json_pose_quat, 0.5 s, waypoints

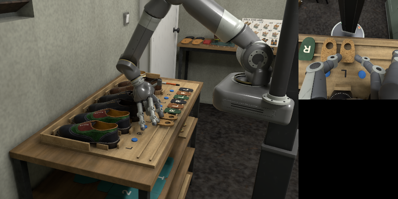R 424 92 58, -54 -11 -84, -20 98 0, 37, tips 0 -31 176, 30 125 157, 0 29 178, -30 125 157. Base. Camera -135 1151 641, 46 -80 -39, -86 -50 2
{"arm": {"position": [0.424, 0.092, 0.058], "rotation": [0.285, 0.098, -0.953, 0.028], "gripper": 0.037, "thumb": [0.000, -0.031, 0.176], "index": [0.030, 0.125, 0.157], "middle": [0.000, 0.029, 0.178], "ring": [-0.030, 0.125, 0.157]}, "base": [0.000, 0.000, 0.000]}

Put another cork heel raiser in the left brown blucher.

{"arm": {"position": [0.425, 0.093, 0.050], "rotation": [0.283, 0.099, -0.954, 0.027], "index": [0.030, 0.125, 0.156]}}
